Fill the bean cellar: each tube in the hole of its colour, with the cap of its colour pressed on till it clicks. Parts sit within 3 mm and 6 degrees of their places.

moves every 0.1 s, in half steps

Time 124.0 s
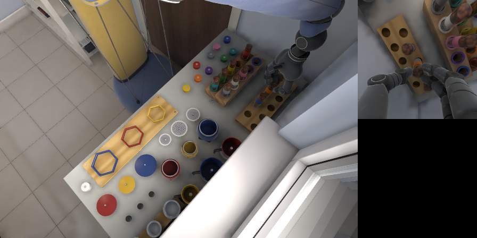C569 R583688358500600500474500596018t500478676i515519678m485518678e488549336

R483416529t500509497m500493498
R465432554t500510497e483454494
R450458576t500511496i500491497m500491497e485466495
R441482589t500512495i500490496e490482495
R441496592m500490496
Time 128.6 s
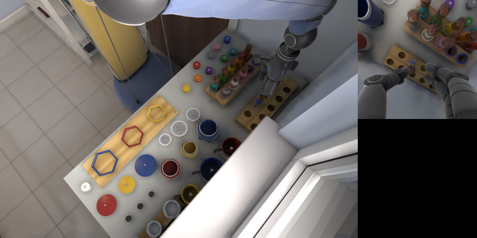C569 R571681351500600501529499596035t500471676i515528678m485528678e476548324

R511528475499510498500
R503516493
hold
hold
R499496503
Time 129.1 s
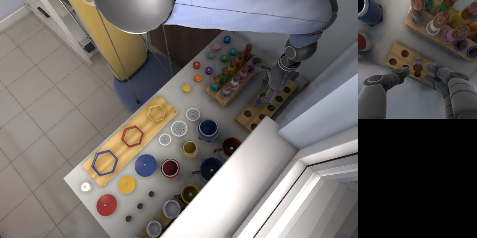C569 R572686348500600501533499594035t500471676i515528678m485528678e476552324

R499500503t500504500i500495500m500496500
R498518501498500501500i500494500m500495500
R496534500t500504500i500494500m500495500
R496530500t500504500i500494499m500495500
R498516501t500504500i500494499m500495500
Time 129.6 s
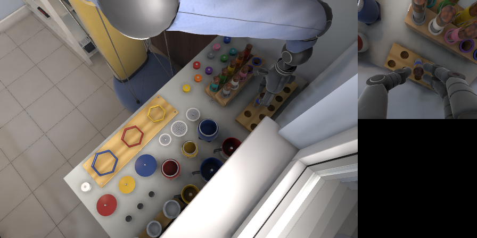C569 R572692347500600500533500594024t500476676i515522678m485523678e477556324

R499504503t500504500i500494500m500495500
Rt500501500i500499500m500499500
Rt500505498i500497498m500496498
Rt500510496i500493497m500493497
Rt500514494i500490496m500490496
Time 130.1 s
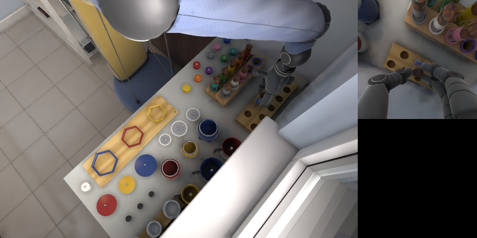C569 R572692347500600500533500594019t500478676i515519678m485520678e477556324

R499494503t500513495
R499478503m500490497
R500458504
R501438509e498464504
R501430521e500458507
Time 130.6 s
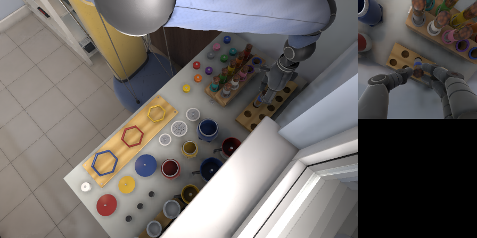C569 R572685348500600500533500594018t500479676i515519677m485520678e475551323

R503446552e512474516
R508470584e525488527
R509488600
R511492603
R509496604
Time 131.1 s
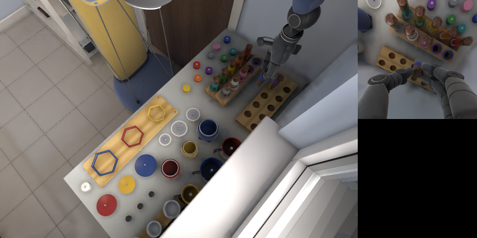C569 R574677369500600500533500594018t500479676i515519677m485520678e482546330

R509498604
R508500603e540508544
R508500598
R507496578
R504498554
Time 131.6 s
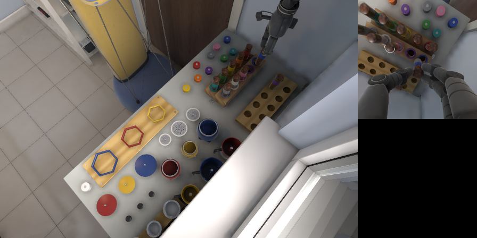C569 R576677395500600500534500594018t500479676i515519677m485520678e491548341

R500498528
hold
hold
hold
R500520504
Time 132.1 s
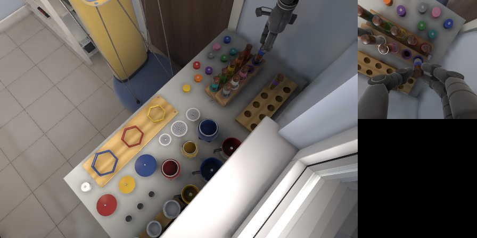C569 R576677398500600500533500594018t500479676i515519677m485520678e493548342

R500540504
R500544504
R499536503e508524505
R497524502
R498510504
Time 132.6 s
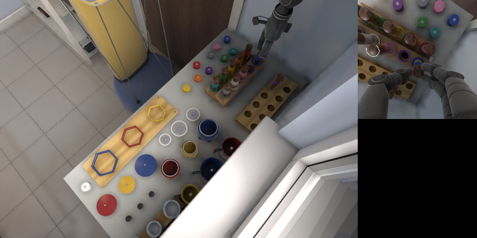C569 R576687398499600500533500594018t500479676i515519677m485520678e494555343

R498502504499500498500
hold
hold
R501498502
hold
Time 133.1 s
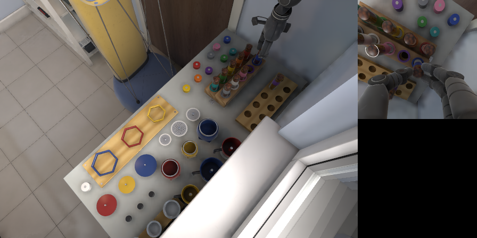C569 R576687398500600500533500594018t500479676i515518677m485520678e494555343

hold
hold
R499498503
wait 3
Rt500511496
R499500503t500505499i500496499m500495499
R499502503500502500500t500499500i500501500m500501500
Rt500498500i500502500m500502500
Rt500498500i500503500m500503500
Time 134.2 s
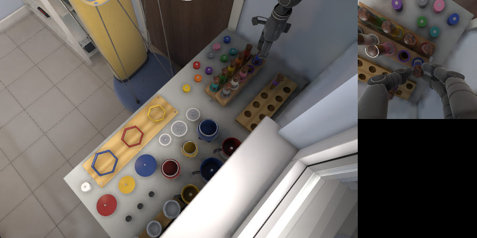C569 R576687398500600500534500594021t500477676i515520677m485521678e494555343

R499502503t500497500i500504500m500504500
R499496503t500494500i500507500m500506500
R498476504t500496500
R499452503500498500500
R502428499t500499501
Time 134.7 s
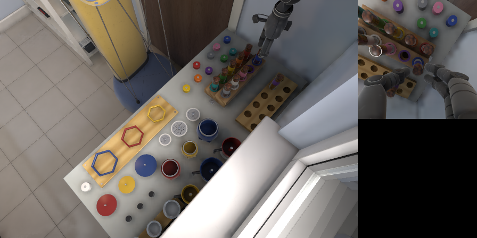C569 R576683398500600500534500594033t500471676i515527677m485527678e493552342

R507418489
R525436460e491458501
R542464430i500501501
R552494415
R551520414
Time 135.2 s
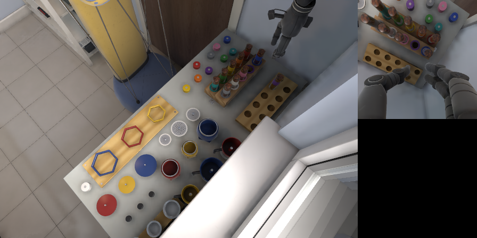C569 R584670384500600500533500594035t500471677i515528678m485528678e491544342

R547546423
R539562437
R521562462e517544513
R510548485
R502526499
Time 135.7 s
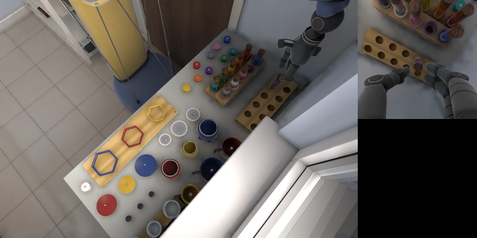C569 R593684369500600501533500594035t500471677i515529678m485528678e495554344

hold
R499498503
hold
R499502503t500505500i500495500m500496500
R498518501t500506500i500494500m500495500
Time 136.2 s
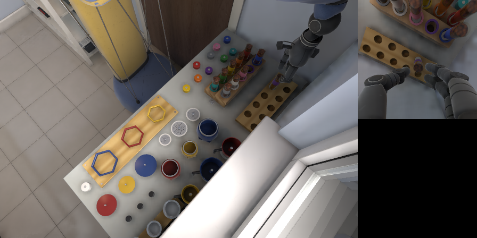C569 R593686369500600500533500594033t500472677i515528678m485527678e495555344

R497532502t500506500i500494500m500495500
R497530502t500506500i500494500m500495500
R498518504t500506500i500494500m500495500
R499506503t500501500i500499500m500495500
Rt500504498i500497498m500498499
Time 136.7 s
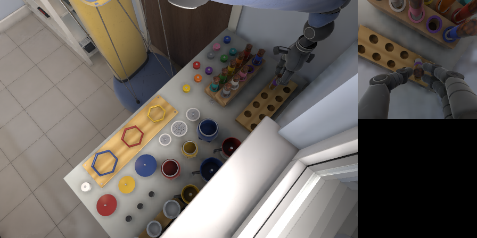C569 R592692369500600500533500594020t500478678i515521679m485521679e495560344

Rt500509496i500493497m500495498
Rt500513495i500490497m500492497
Rt500510497i500492498m500494498
R499494503m500494498
R499480503
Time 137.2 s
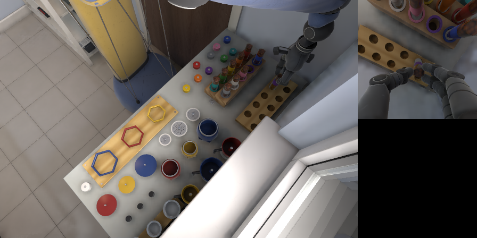C569 R592692369500600500533500594018t500480677i515521678m485521678e495560344

R499462503t500510496
R496444505500498500500
R490438511500494500500
R476450522498484501500e491460496
R460470534498472501500e489464493
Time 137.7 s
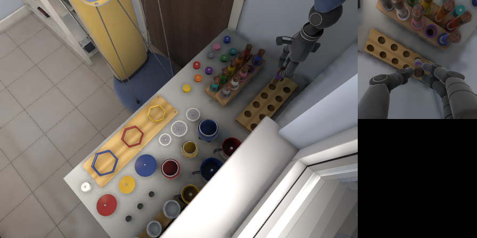C569 R590679371501600500527500596018t500480676i515521678m485521678e492550342

R451484539501468502500e486474488
R451490539501468502500
R451492539501466502500t500510496i500490496m500492497
R453492538501466502500
R453494538500468500500t500511496m500491497
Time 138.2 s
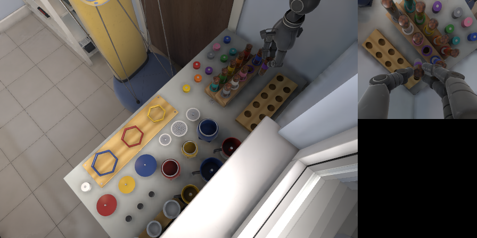C569 R576677381500600500496500600018t500480676i515520678m485520678e487543338

R453498538500468500500i500490497e491480496
R458498535501472502500e496484500
R467496527501478502500t500513495i500489496m500491497
R481498516501488502500m500490497
hold
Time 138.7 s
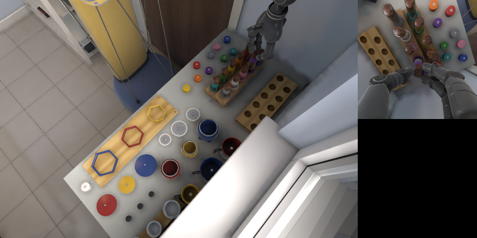C569 R567677388501600500473501596018t500480676i515520678m485520678e485538336

hold
hold
R500518504
R502536503
R501542502
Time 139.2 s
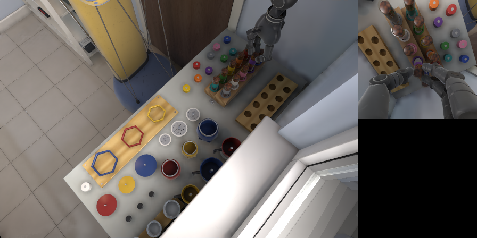C569 R567681388500600500474500596018t500480676i515520678m485520678e486542337

R501534502
R499522503
R499510503
hold
R499500503
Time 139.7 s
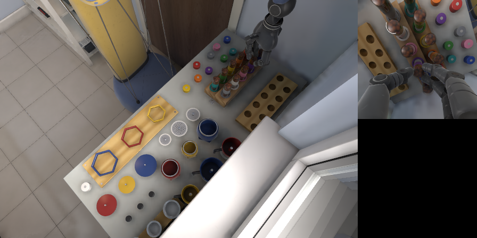C569 R567687388500600500473500596018t500480676i515520678m485520678e487546337

hold
hold
R499498503
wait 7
Rt500509497i500492498m500493498
R501500502500502500500t500503499i500498499m500498499
Rt500499500i500501500m500501500
Rt500498500i500502500m500502500
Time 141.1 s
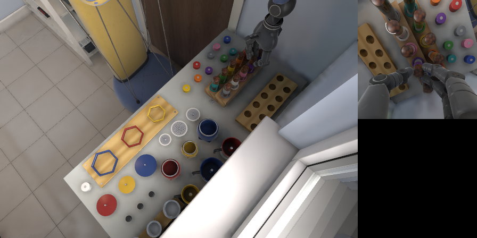C569 R567687388500600500474500597020t500479677i515521678m485521678e487546336

Rt500497500i500503500m500503500
R499496503t500495500i500504500m500504500
R499476503t500493500i500506500m500506500
R499452503500498500500i500504500m500504500
R498426508500500500500t500497500
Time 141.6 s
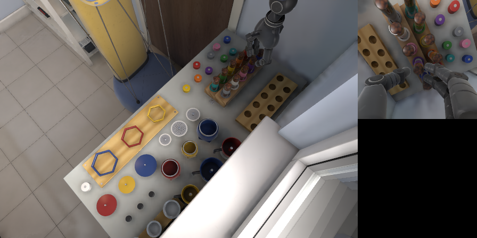C569 R567682388500600500474500596034t500471677i515527678m485527678e486543336

R494416517500506500500e488450503
R486438539498518501500
R476474561498530501500
R473506572500536500500
R473524572500538500500
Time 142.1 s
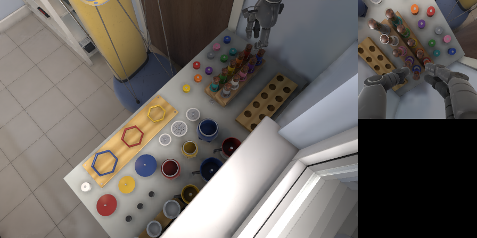C569 R562670400501600500494500600035t500470677i515528678m485528678e486538337

R473542575500538500500
R472560573500536500500e530556519
R475576564500532500500
R479588555500528500500
R482598541500522500500
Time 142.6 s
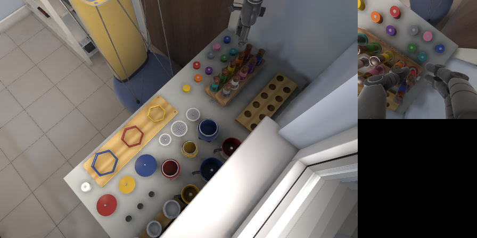C569 R556689417500600499527501596035t500470677i515528678m485528678e494554343

R488598531500514500500e520578514
R494580517e513560513
R498554508502502499500
R496528505
R500502500499500498500
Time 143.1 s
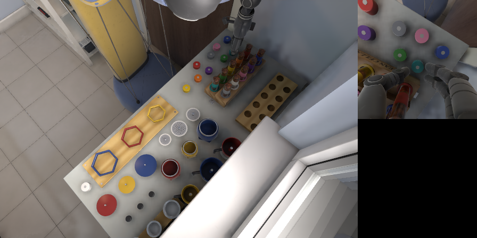C569 R554708421500600500533500594035t500470677i515528678m485528678e497569345

R499498503
hold
R499498503t500496500i500504500m500504500
R497502502
R494506501
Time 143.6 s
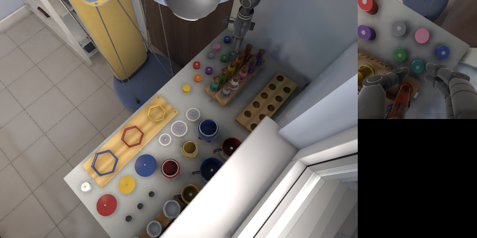C569 R554708421500600500533500594040t500468677i515531678m485530678e497569346

R494508501
R495508503m500501500
R498508504
R499510503
R501510502
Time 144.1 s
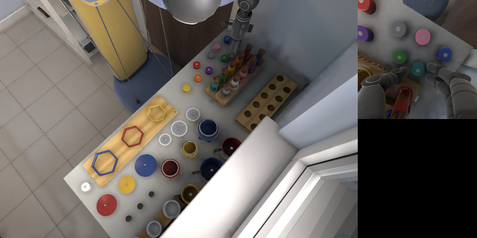C569 R553711421500600500533500594043t500467677i515532678m485532678e497571346

R501510502
R499508503
R499508503
R501508502
R499510503
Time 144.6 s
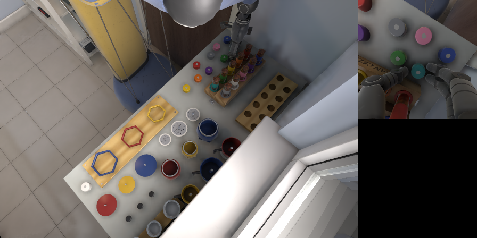C569 R553714421500600500533500594043t500467677i515532678m485532678e497574346

R499510503e502506503
R499498503e500504500
hold
hold
hold
